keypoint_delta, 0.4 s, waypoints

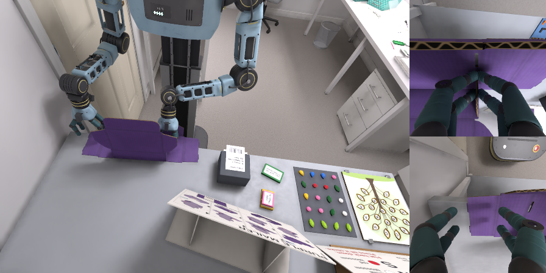R -402 758 542, 0 98 -18, 100 0 -2, 69, tips 19 -42 131, 19 43 131, -19 44 131, -19 -43 131. L -81 777 501, -1 87 -49, 100 0 -2, 0, tips 18 4 129, 19 -5 129, -19 -7 130, -19 6 130. Base. Camera 1582, 8 81 58, 99 -10 0

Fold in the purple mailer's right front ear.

R495500553495499500504500500t500500500i500500500m500500500 L501509499501500501501500501t500480488i500528481m500531479r500468478
